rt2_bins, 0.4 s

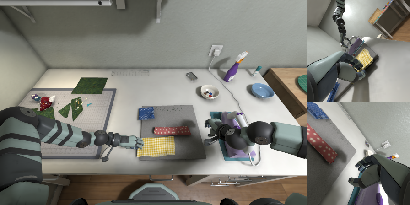R 411 -271 230, 8 0 -100, 100 0 8, 33, tips 12 16 104, 18 63 105, 3 62 105, -11 62 102. L 355 80 139, 1 -46 -89, -3 89 -46, 11, tips 13 -30 103, 17 -53 104, 4 -55 104, -11 -54 102. Base. Head 0 52. Camera 129 -1 817, 61 0 -79, 0 -100 0

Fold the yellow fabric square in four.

0 128 128 128 128 128 128 148 128 128 128 128 128 128 128 128 128 128 128 128 128 127 129 112 126 128 223 127 130 129 128 128 129 128 129 128 128 130 128 128 128 128 128 128
